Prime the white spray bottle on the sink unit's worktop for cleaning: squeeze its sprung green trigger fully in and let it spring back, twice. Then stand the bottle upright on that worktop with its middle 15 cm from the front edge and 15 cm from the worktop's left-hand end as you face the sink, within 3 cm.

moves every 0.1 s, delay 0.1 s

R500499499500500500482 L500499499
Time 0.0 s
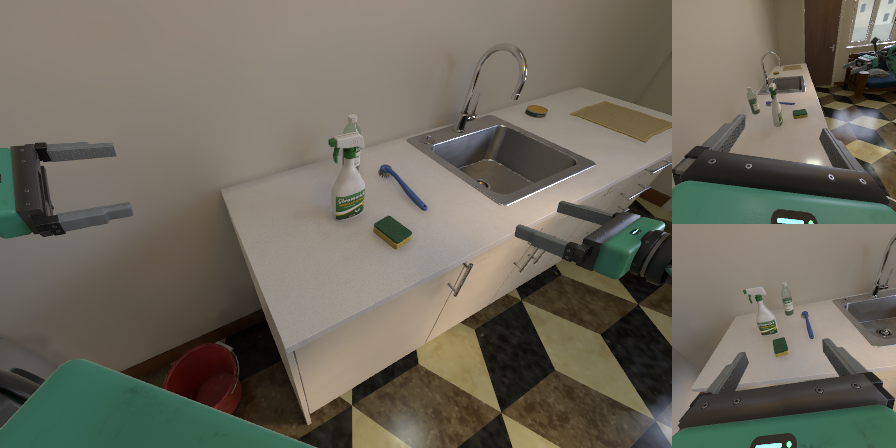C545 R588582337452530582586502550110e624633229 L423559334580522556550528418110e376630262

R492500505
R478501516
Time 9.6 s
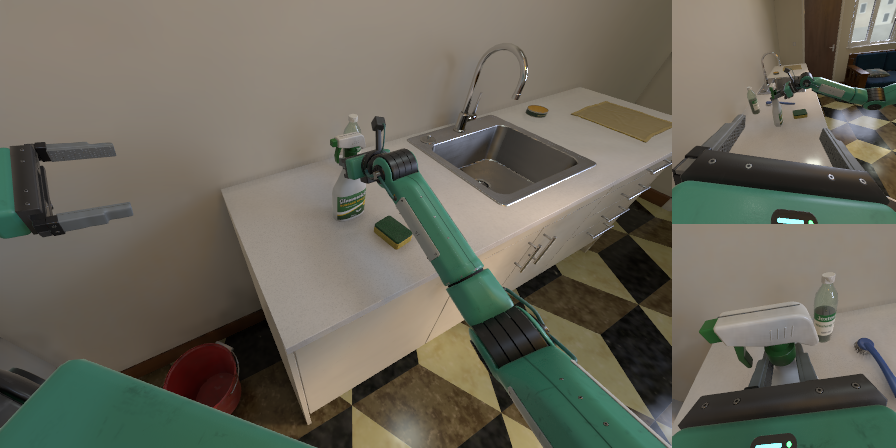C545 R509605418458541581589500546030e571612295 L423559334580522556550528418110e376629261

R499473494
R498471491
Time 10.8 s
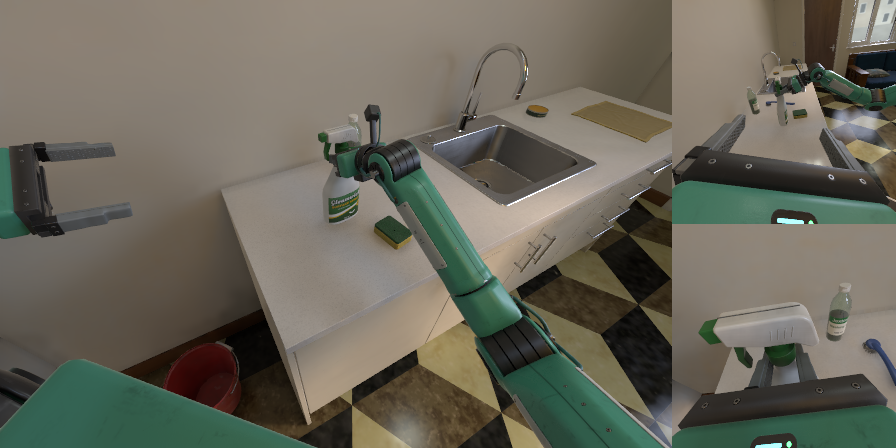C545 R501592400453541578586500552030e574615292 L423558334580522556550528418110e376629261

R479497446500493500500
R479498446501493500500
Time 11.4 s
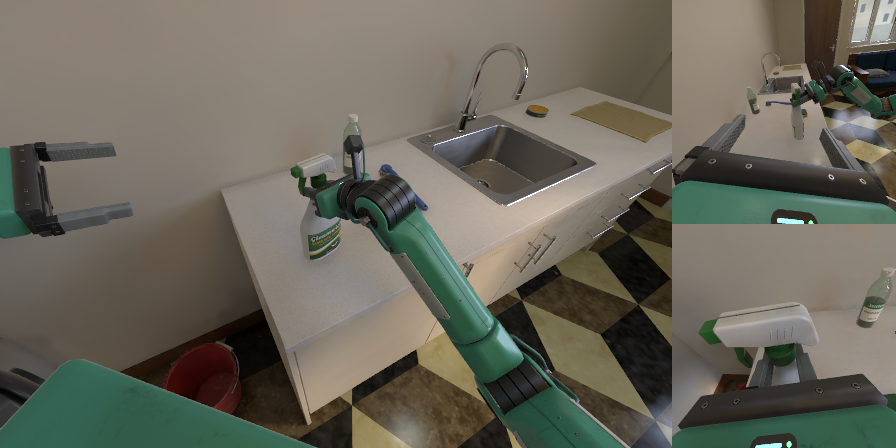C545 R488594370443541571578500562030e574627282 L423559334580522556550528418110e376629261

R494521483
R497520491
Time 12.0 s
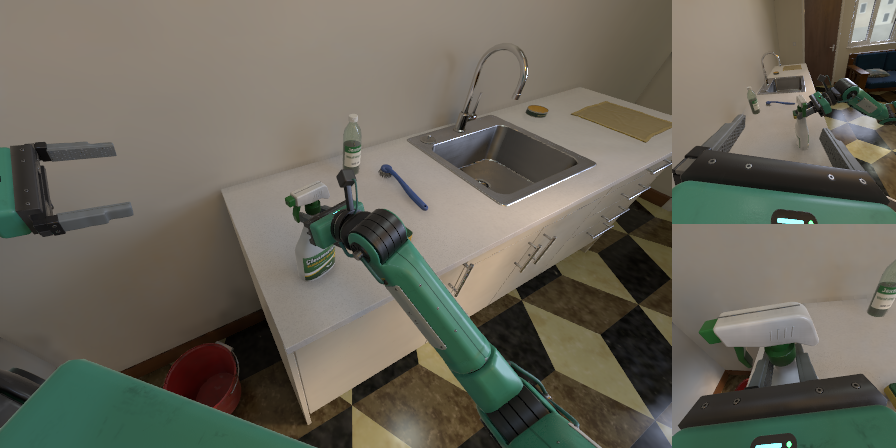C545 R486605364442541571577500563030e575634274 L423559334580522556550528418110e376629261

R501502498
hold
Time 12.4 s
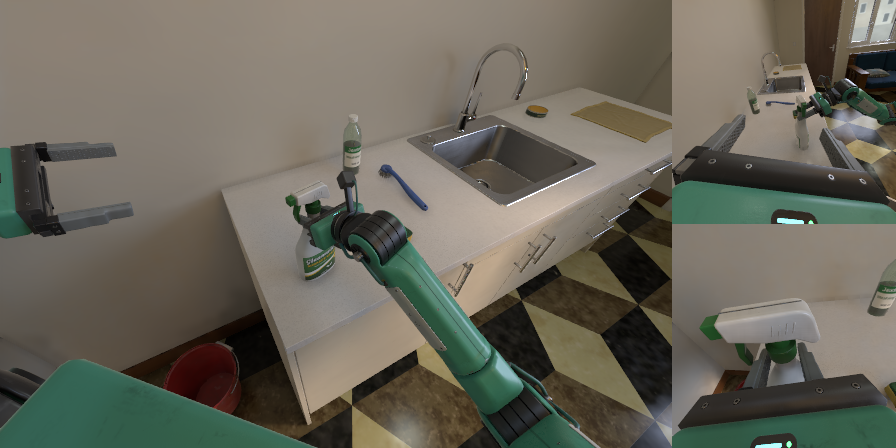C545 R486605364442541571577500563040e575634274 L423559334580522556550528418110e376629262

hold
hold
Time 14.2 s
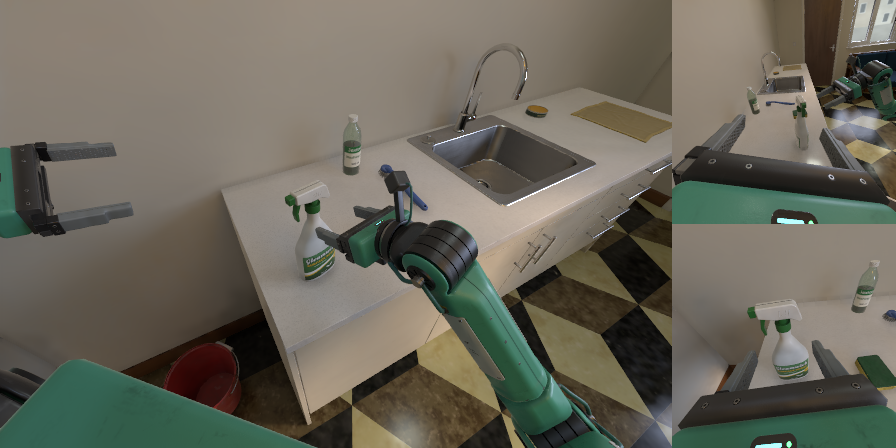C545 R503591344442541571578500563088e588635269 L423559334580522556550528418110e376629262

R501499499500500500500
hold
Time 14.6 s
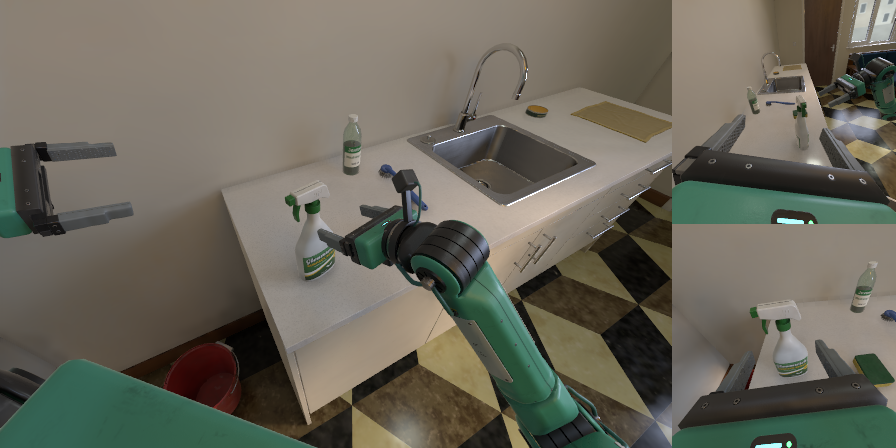C545 R504590342442541571577500563090e589634269 L423559334580522556550528418110e376629262

hold
hold
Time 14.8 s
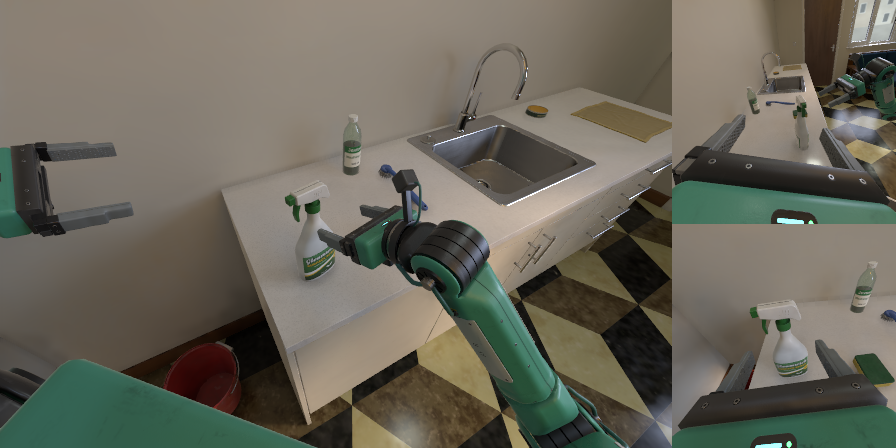C545 R504590342442541571577500563090e589634269 L423559334580522556550528418110e376629262

hold
hold
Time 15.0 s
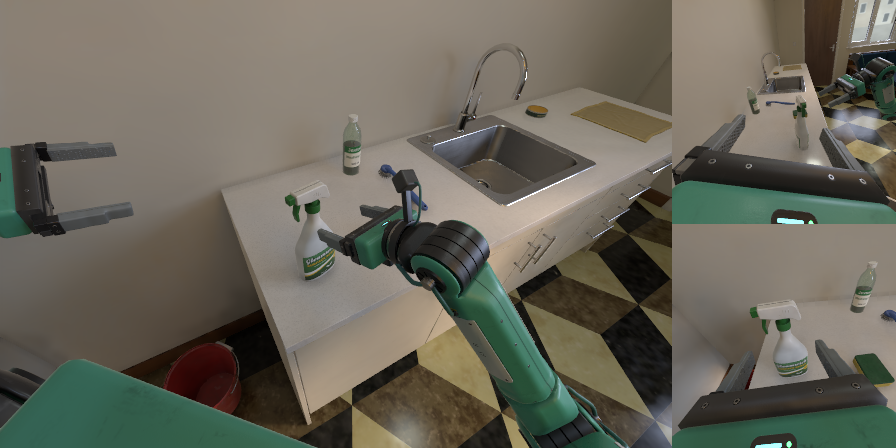C545 R504590342442541571577500563090e589634269 L423559334580522556550528418110e376629262

hold
hold
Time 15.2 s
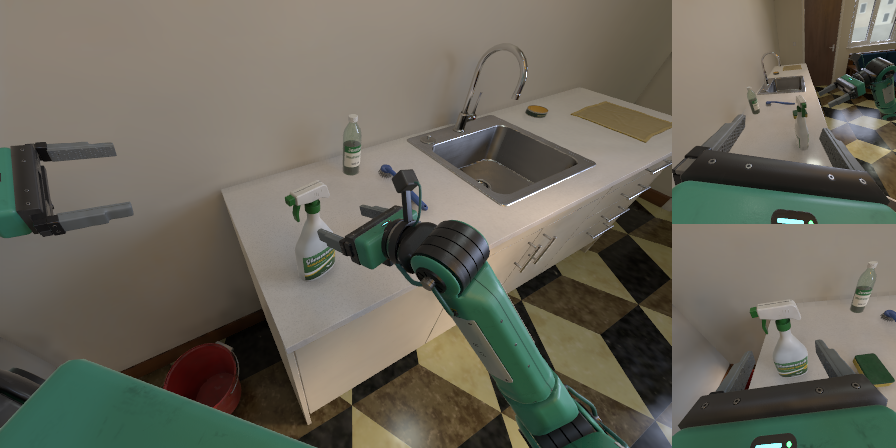C545 R504590342442541571577500563090e589634269 L423559334580522556550528418110e376629262

done
